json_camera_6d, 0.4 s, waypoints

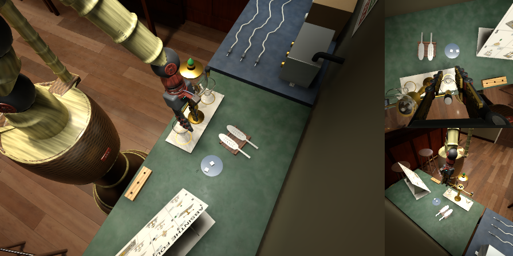R -6 -24 852, 25 57 78, -61 72 -33, 34. Base. Camera 1862, -6 -44 -89
{"arm": {"position": [-0.006, -0.024, 0.852], "rotation": [0.753, 0.392, -0.528, -0.607, 0.723, -0.328], "gripper": 0.034}, "base": [0.000, 0.000, 0.000]}

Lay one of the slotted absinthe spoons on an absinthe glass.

{"arm": {"position": [0.116, 0.034, 0.922], "rotation": [0.748, 0.494, -0.444, -0.645, 0.699, -0.309], "gripper": 0.034}, "base": [0.000, 0.000, 0.000]}
